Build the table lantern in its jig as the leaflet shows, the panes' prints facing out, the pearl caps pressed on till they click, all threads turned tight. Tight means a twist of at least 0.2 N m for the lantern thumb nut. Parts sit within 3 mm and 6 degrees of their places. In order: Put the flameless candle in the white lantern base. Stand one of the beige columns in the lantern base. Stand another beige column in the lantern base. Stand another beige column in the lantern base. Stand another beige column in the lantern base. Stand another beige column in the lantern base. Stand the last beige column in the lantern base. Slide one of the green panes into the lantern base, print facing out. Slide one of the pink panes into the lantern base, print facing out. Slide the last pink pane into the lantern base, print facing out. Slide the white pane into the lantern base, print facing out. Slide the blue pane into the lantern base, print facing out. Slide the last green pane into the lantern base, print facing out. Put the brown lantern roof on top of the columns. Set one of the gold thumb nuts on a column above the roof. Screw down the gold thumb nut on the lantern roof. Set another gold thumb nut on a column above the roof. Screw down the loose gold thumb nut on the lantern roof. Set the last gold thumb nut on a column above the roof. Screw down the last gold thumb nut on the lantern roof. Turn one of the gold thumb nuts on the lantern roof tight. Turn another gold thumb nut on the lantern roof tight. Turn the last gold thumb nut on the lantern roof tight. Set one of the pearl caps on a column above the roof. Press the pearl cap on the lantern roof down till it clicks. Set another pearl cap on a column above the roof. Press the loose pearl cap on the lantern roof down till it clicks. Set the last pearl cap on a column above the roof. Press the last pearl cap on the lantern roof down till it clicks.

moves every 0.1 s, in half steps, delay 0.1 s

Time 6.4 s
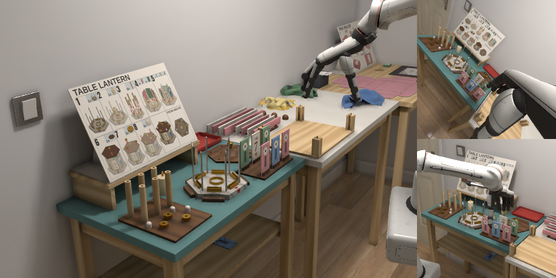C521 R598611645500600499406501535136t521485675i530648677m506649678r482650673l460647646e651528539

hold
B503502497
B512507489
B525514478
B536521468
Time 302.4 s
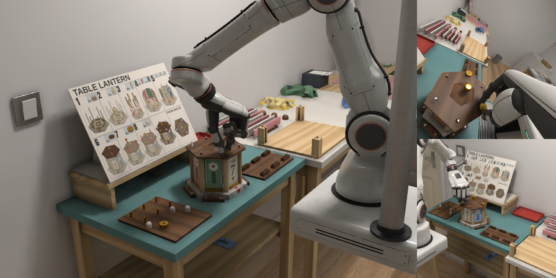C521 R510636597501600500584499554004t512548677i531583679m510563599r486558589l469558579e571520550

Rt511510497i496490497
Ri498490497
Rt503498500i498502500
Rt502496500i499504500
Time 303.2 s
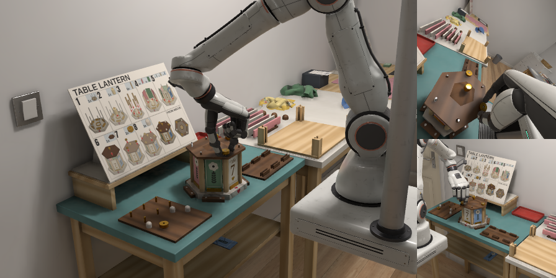C521 R510636597501600500584499554014t517541677i527589678m510563599r486558589l469558579e571520550

Rt488509499i511492499
Rt496509500i503492499
Rt505510499i497490498
Rt509511499i494489497
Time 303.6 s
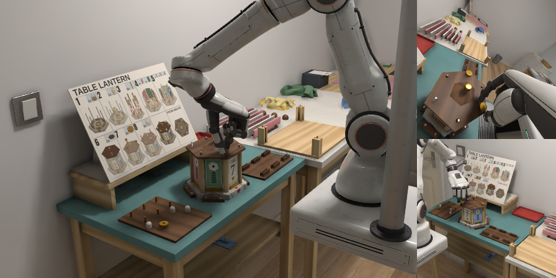C521 R510636597501600500584499554000t504551676i539580678m510563599r486558589l469558579e571520550

Rt510506500i495492498
Rt509506499
R502500500t510505499i495493497
Rt511505498i494493496
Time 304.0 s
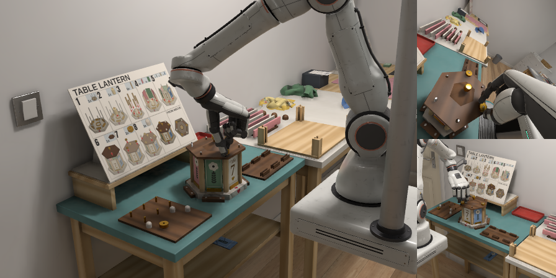C521 R510636597501600500584499554000t507552677i536579679m510563599r486558589l469558579e571520550

Rt512506498i493493496
Rt513507498i493493497
Rt513508497i494491496
Rt513510497i495490497
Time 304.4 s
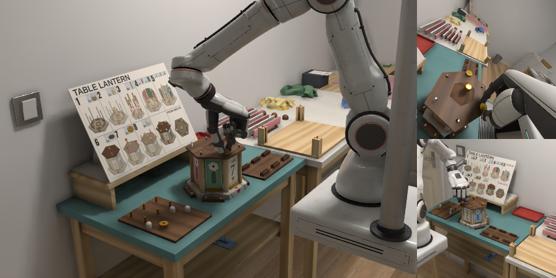C521 R510636597501600500584499554005t512547677i529584678m510563599r486558589l469558579e571520550

hold
Rt505500500i497500500
Rt502497499i499503499
Rt501496499i500504499
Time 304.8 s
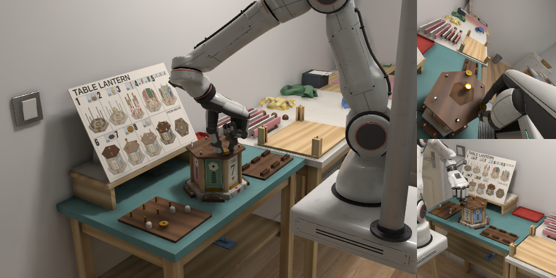C521 R510636596501600500584499554010t520544677i522587679m510563599r486558589l469558579e571520550

Rt497497500i504502500
Rt490500500i510499500
Rt484505500i514495500
Rt485509500i513492500
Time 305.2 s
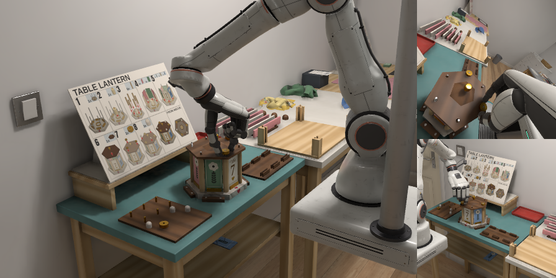C521 R510636597501600500584499554014t517541676i527589678m510563599r486558589l469558579e571520550

Rt493509500i507492499
Rt502510500i500491499
Rt508511499i495489497
Rt509510499i494489497
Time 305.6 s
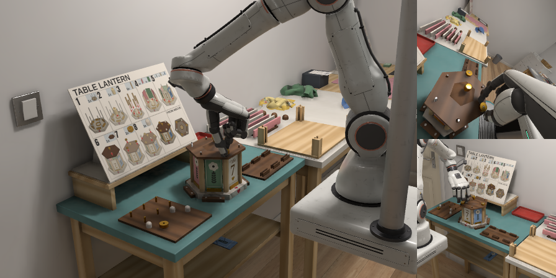C521 R510636597501600500584499554000t505552676i539579678m510563599r486558589l469558579e571520550

Rt510506500i495493498
Rt510505499i495493497
Rt511506499i495493497
Rt511506498i494493497
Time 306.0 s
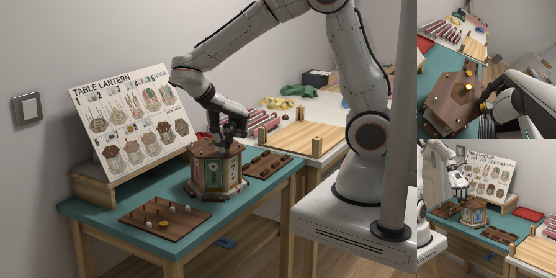C521 R510636597501600500584499554000t508550677i535580678m510563599r486558589l469558579e571520550

Rt512507497i493493496
Rt512508497i493492496
Rt512509497i494491496
Ri495490497
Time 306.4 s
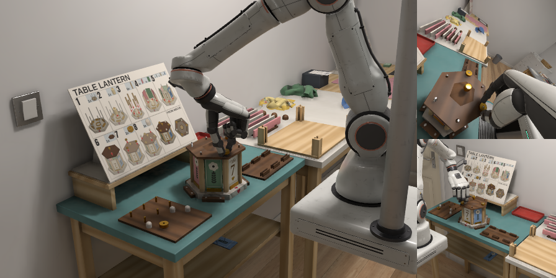C521 R510636597501600500584499554006t516546677i527584678m510563599r486558589l469558579e571520550

Rt508511497
Rt502498500i498502500
Rt501495500i500505500
Rt499496499i502504499
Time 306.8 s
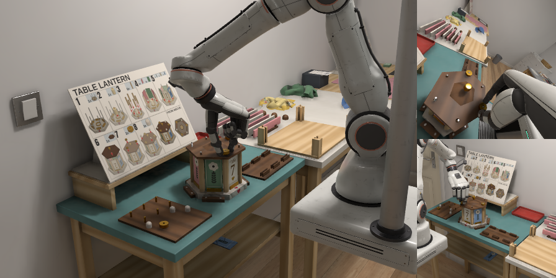C521 R510636596501600500584499554009t521545677i522586678m510563599r486558589l469558579e571520550

Rt493499500i507501500
Rt486503500i513497500
Rt484508500i515493500
Rt489509500i510492500
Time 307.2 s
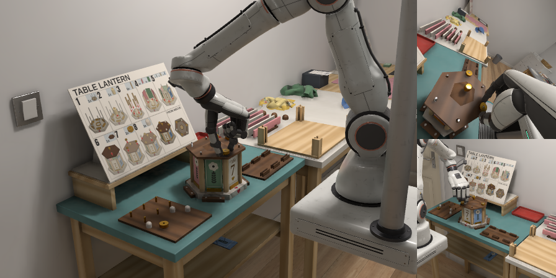C521 R510636597501600500584499554013t513542677i530588678m510563599r486558589l469558579e571520550

Rt498509499i502491499
Rt506510499i496490498
Rt510511499i494489497
Rt510506500i495492498
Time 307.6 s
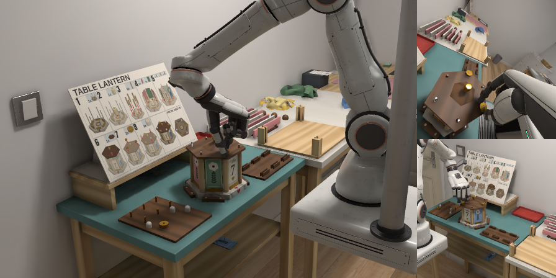C521 R510636597501600500584499554000t505552676i538578678m510563599r486558589l469558579e571520550

hold
Rt510505499i495493497
Rt511505498i494493496
Rt513506498i493493496
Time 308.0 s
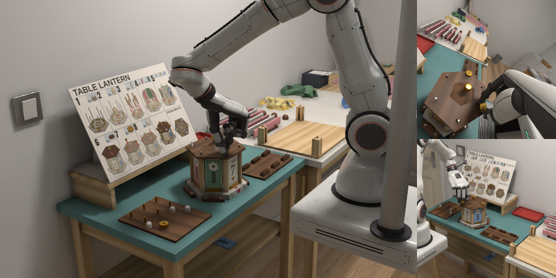C521 R510636597501600500584499554000t508551677i535580679m510563599r486558589l469558579e571520550

Rt513507497i493493496
Rt514508497i494491496
Rt513510497i495490496
Ri497489497
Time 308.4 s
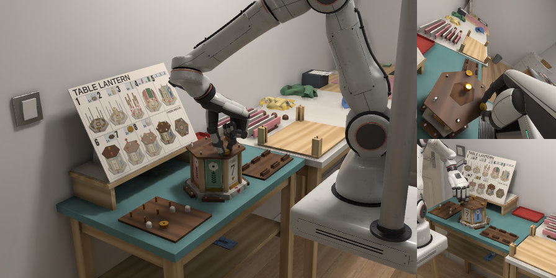C521 R510636596501600500584499554008t516545676i526585678m510563599r486558589l469558579e571520550

Rt504499500i497500500
Rt501496500i499503500
Ri500504499
Rt495498499i505502499
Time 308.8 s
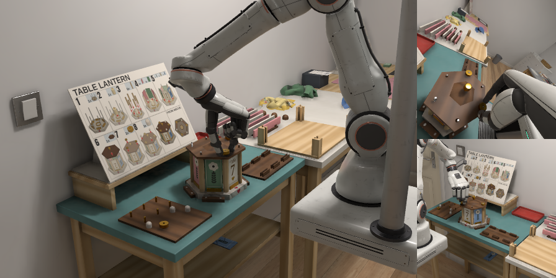C521 R510636596501600500584499554012t521542677i522588678m510563599r486558589l469558579e571520550

Rt488501500i511499500
Rt484506500i515494500
Rt487508500i513492500
Rt495509499i506492499
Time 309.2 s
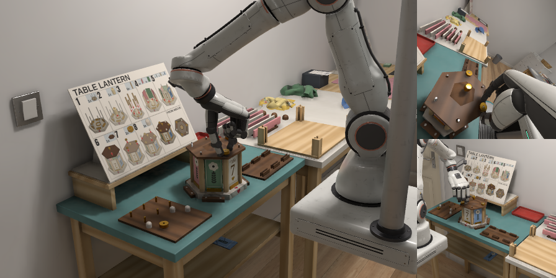C521 R510636597501600500584499554009t507544677i536586678m510563599r486558589l469558579e571520550

Rt503510499i498490498
Rt508511499i494489497
Rt510507500i495492498
Ri495493498
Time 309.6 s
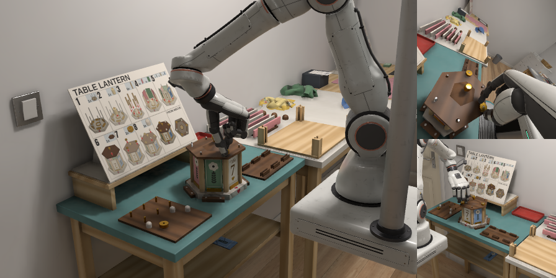C521 R510636597500600500584499554000t506553676i537578677m510563599r486558589l469558579e571520550

Rt510505499i495494498
Rt510506498i494493497
Rt511506498i494493497
Rt512507498i494493497
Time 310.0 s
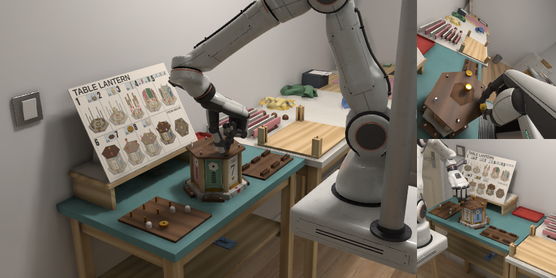C521 R510636597500600500584499554002t510549676i533581678m510563599r486558589l469558579e571520550

Rt512508497i494492496
Rt511509497i494491496
Rt510510497
Rt505499500i497501500
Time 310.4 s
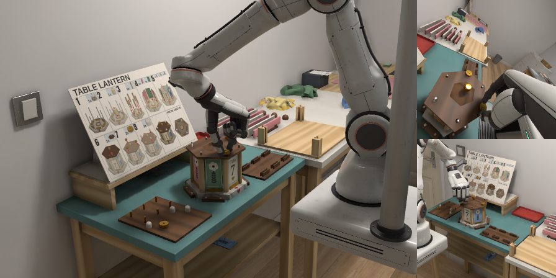C521 R510636597501600500584499554007t518545677i524585678m510563599r486558589l469558579e571520550

Rt503497500i499503500
Rt502496500i499505500
Rt498497500i502503500
Rt491500500i508500500
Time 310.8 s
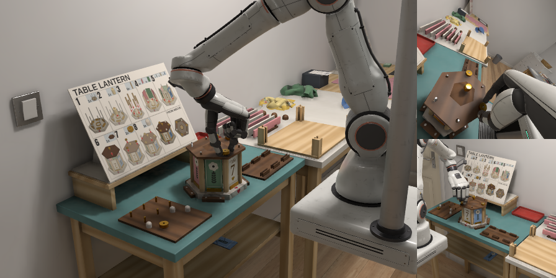C521 R510636597501600500584499554013t522542677i523589678m510563599r486558589l469558579e571520550

Rt485504500i514496500
Rt484508500i514492500
Rt491509499i509492499
Rt500510499i501491499
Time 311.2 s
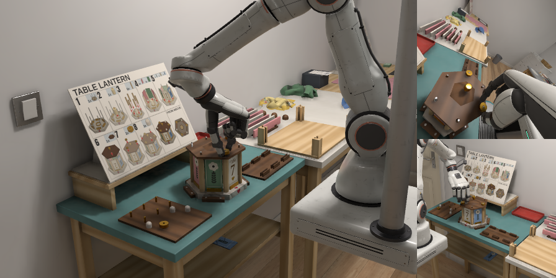C521 R510636597501600500584499554008t507545677i537585678m510563599r486558589l469558579e571520550

Rt507511499i495490498
Rt509510499i494489497
Rt509506500i495493498
Rt510505499
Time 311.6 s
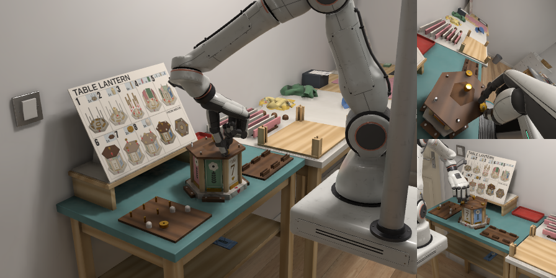C521 R510636597500600500584499554000t506553676i537578678m510563599r486558589l469558579e571520550

Rt511505499i495494497
Rt512505498i494493496
Rt512506498i493493496
Rt513507497i493492496
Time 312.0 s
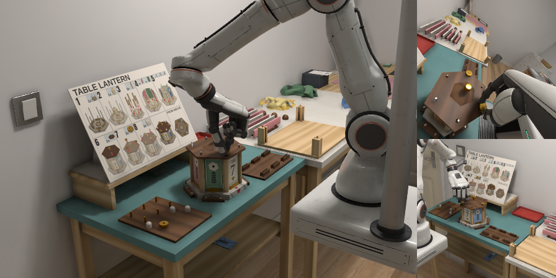C521 R510636597501600500584499554002t510549676i533582678m510563599r486558589l469558579e571520550

Rt513509497i494491496
Rt512510497i495490496
Rt510511497i497489497
Rt504499500i498501500
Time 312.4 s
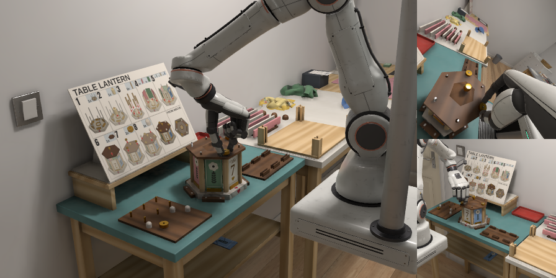C521 R510636596501600500584499554008t519545677i523586678m510563599r486558589l469558579e571520550

Rt501496500i499504500
Rt499496500i501504500
Rt494498500i506501500
Rt487502500i512497500
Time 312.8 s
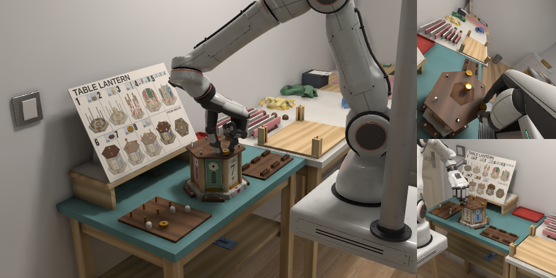C521 R510636597501600500584499554014t521541677i523589678m510563599r486558589l469558579e571520550

Rt484507500i515493500
Rt488509500i511492500
Rt496509499i504492499
Rt504510499i497490498
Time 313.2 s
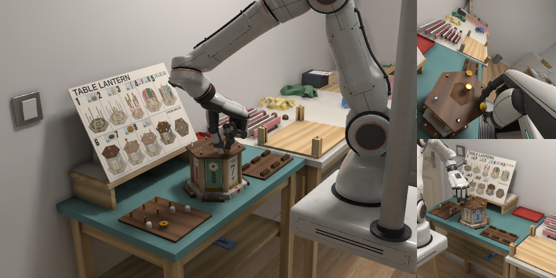C521 R510636597501600500584499554005t504547677i539583679m510563599r486558589l469558579e571520550

Rt509511499i494489497
Rt510506500i495492498
Ri496493497
Rt510505499i495493497
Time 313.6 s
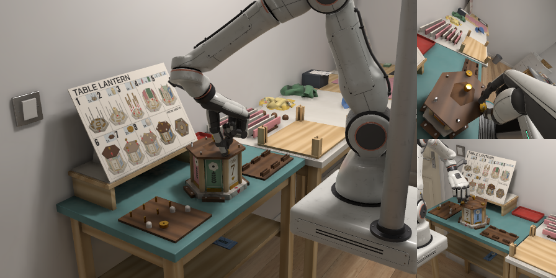C521 R510636597500600500584499554000t506553677i537578678m510563599r486558589l469558579e571520550

Rt510505498i494493496
Rt511506498i493493497
Rt512507497i493493496
Rt512508497i494492496
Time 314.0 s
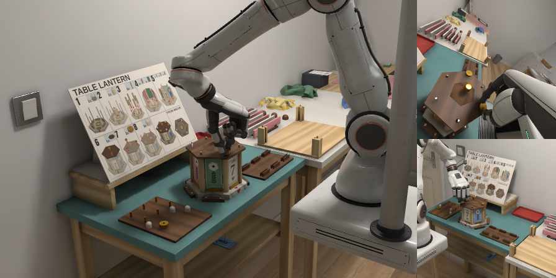C521 R510636597501600500584499554004t511548677i531583679m510563599r486558589l469558579e571520550

Rt512509497i495491496
Ri497490497
Rt504499500i497501500
Rt503496500i499503500
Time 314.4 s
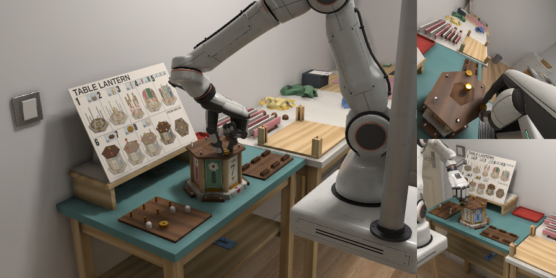C521 R510636596501600500584499554008t520545677i523585678m510563599r486558589l469558579e571520550

Rt502495500i500504500
Rt497497500i504503500
Rt489501500i509500500
Rt484506500i514495500
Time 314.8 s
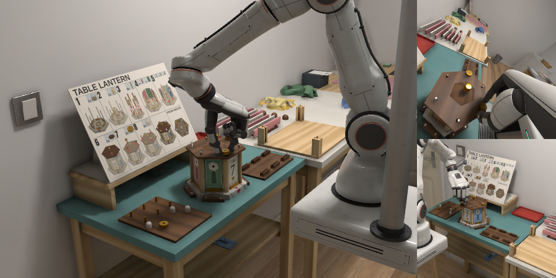C521 R510636597501600500584499554014t519541677i525589678m510563599r486558589l469558579e571520550

Rt485509500i513492500
Rt493509499i507492499
Rt502509499i500491498
Rt508511499i495489497
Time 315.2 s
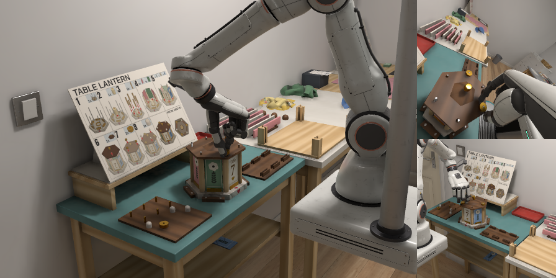C521 R510636597501600500584499554001t503550676i539581678m510563599r486558589l469558579e571520550

Rt508510499i494489497
Rt509506500i495493498
Rt510505499
Rt511505499i495494497
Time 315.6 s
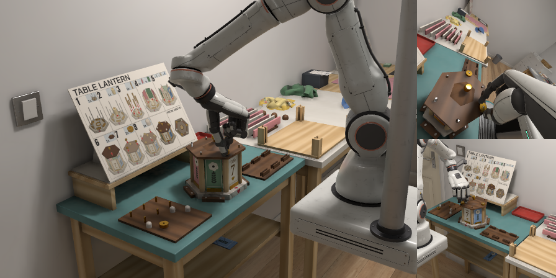C521 R510636597500600500584499554000t506552677i536579678m510563599r486558589l469558579e571520550

Rt512505498i494494497
Rt513506498i493493497
Rt513507497i493492496
Rt513509497i494491496
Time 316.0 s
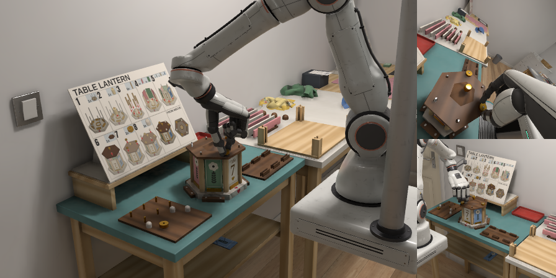C521 R510636597501600500584499554004t511548676i531583678m510563599r486558589l469558579e571520550

Rt512510497i496490496
Ri498489497
Rt502498500i498502500
Rt500495500i499504500
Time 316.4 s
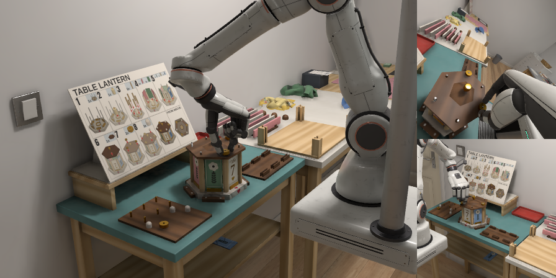C521 R510636596501600500584499554008t521545677i523585678m510563599r486558589l469558579e571520550

Rt498495500i502504500
Rt493498500i508501500
Rt486504500i513497500
Rt484508500i515493500
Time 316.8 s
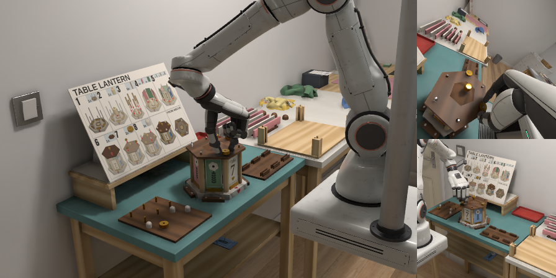C521 R510636597501600500584499554014t517541677i528589678m510563599r486558589l469558579e571520550

Rt489509500i510492500
Rt498509499i502491499
Rt506511499i496489498
Rt509511499i493489497
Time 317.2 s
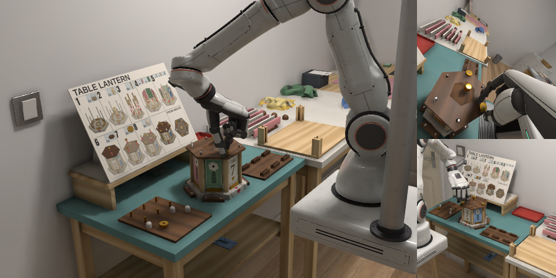C521 R510636597501600500584499554000t504551676i539579678m510563599r486558589l469558579e571520550

Rt509506500i495493498
Rt509505499
Rt510505499i495494497
Rt511505498i494494496
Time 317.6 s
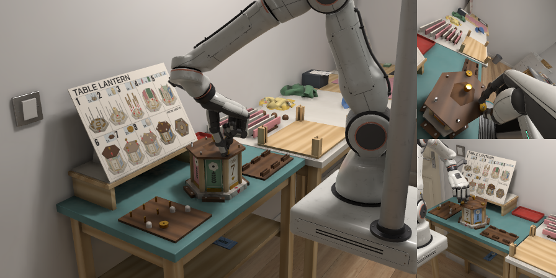C521 R510636597501600500584499554000t507552677i536579679m510563599r486558589l469558579e571520550

Rt512506498i494493496
Rt512507497i494492496
Rt512508497i494491496
Rt511509497i494491497
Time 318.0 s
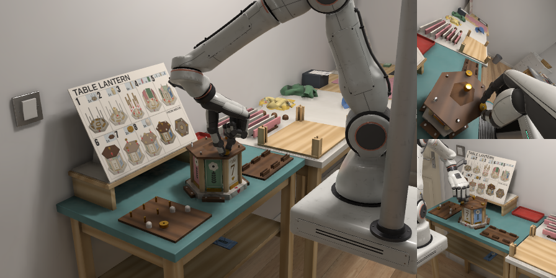C521 R510636597501600500584499554005t513548676i530583678m510563599r486558589l469558579e571520550

Rt510511497
Rt504499500i498501500
Rt502496500i499504500
Rt500495500i500504500
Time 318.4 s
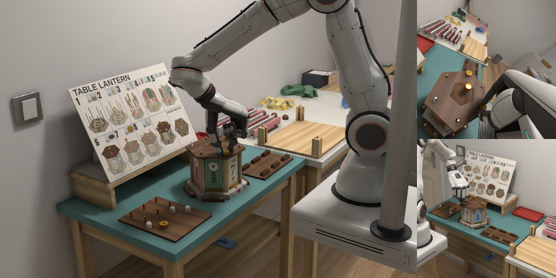C521 R510636596501600500584499554009t521544677i522586678m510563599r486558589l469558579e571520550

Rt495497500i504502500
Rt488501500i511499500
Rt484506500i515494500
Rt486509500i513492500
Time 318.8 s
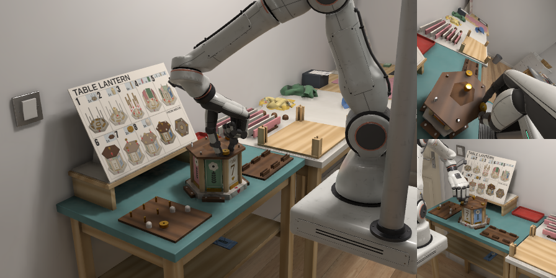C521 R510636597501600500584499554013t513542677i531588679m510563599r486558589l469558579e571520550

Rt495509500i506492499
Rt503510499i498491498
Rt509511499i494489497
Rt510507500
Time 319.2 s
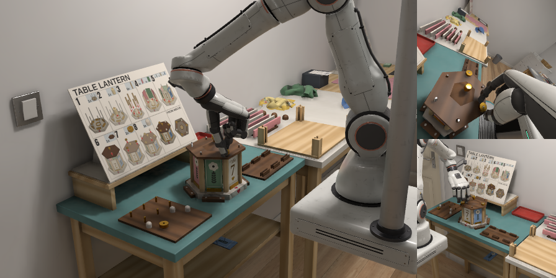C521 R510636597501600500584499554000t505552676i538579678m510563599r486558589l469558579e571520550

Rt509506499i495493497
Rt510505499i495493497
Rt510505498i494494497
Rt512506498i494493497
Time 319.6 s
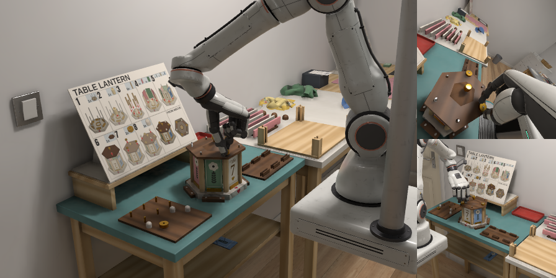C521 R510636597501600500584499554000t508551677i535580678m510563599r486558589l469558579e571520550

Rt513507498i494493497
Rt513508497i494492496
Rt513509497i494491496
Ri495490496
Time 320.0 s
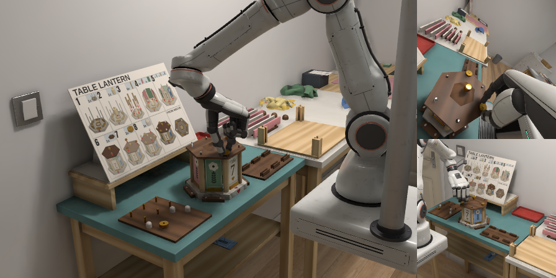C521 R510636597501600500584499554006t513547677i528584679m510563599r486558589l469558579e571520550

Rt505499500i496500500
Rt502497500i499502500
Rt500495500i500504500
Rt498497500i503503500
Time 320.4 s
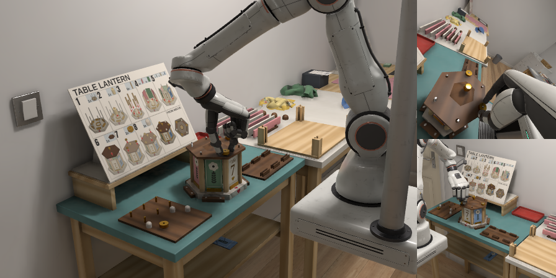C521 R510636596501600500584499554011t521543677i522587678m510563599r486558589l469558579e571520550

Rt491500500i509500500
Rt485505500i514496500
Rt484508500i514492500
Rt491509499i508492499
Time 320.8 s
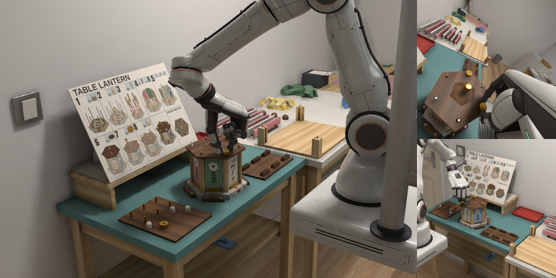C521 R510636597501600500584499554010t509544677i534587678m510563599r486558589l469558579e571520550

Rt500509499i501491498
Rt507511499i495490497
Rt509510499i494489497
Rt509506500i495493499
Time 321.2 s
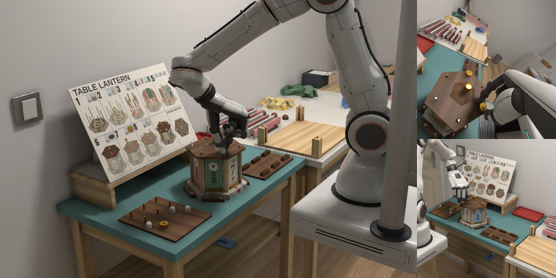C521 R510636597501600500584499554000t506553676i538578677m510563599r486558589l469558579e571520550

Rt510505499i496494498
Rt510504499i495494497
Rt511505498i494494496
Rt512506498i494494497
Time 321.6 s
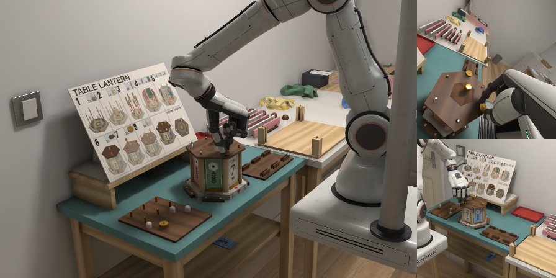C521 R510636597500600500584499554000t509550676i534580678m510563599r486558589l469558579e571520550

Rt512507498i494493497
Rt512508497i494492497
Rt511509497i495491497
hold
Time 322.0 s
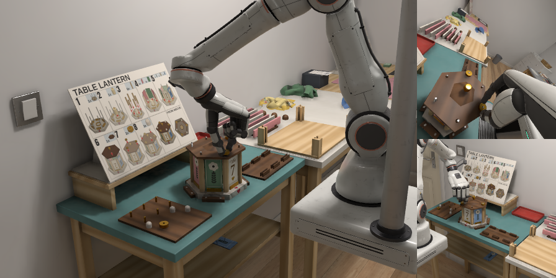C521 R510636597501600500584499554006t517546676i525584678m510563599r486558589l469558579e571520550

Rt503498500i498502500
Rt502495500i499505500
Rt500495500i500505500
Rt494497500i506502500
